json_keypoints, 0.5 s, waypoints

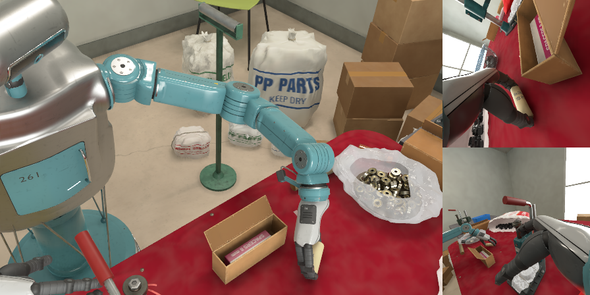R 587 -79 251, -17 82 -55, 92 33 21, 96, tips 15 -12 123, 21 106 124, 4 106 125. L 705 385 20, 29 18 -94, -53 85 0, 77, tips 15 -2 125, 21 -93 126, 4 -94 125. Camera 1001 -112 827, -58 46 -67, 61 79 1
{"right": {"points": [607.9, -177.4, 316.6, 534.2, -98.6, 238.4, 640.7, -59.8, 263.2], "thumb": [15.0, -12.0, 123.1], "index": [21.2, 105.6, 124.3], "middle": [4.0, 106.3, 125.3]}, "left": {"points": [669.8, 363.0, 132.3, 679.7, 426.0, 19.8, 730.5, 343.9, 19.7], "thumb": [15.4, -2.1, 125.4], "index": [21.2, -93.2, 126.3], "middle": [4.2, -94.2, 125.4]}}

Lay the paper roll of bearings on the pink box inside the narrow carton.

{"right": {"points": [607.8, -177.3, 316.7, 534.1, -98.6, 238.4, 640.6, -59.7, 263.2]}, "left": {"points": [662.9, 356.9, 191.1, 677.7, 410.1, 76.9, 711.7, 335.7, 76.0], "thumb": [16.2, -26.0, 124.4], "index": [20.1, -76.9, 126.3], "middle": [4.2, -85.8, 124.4]}}
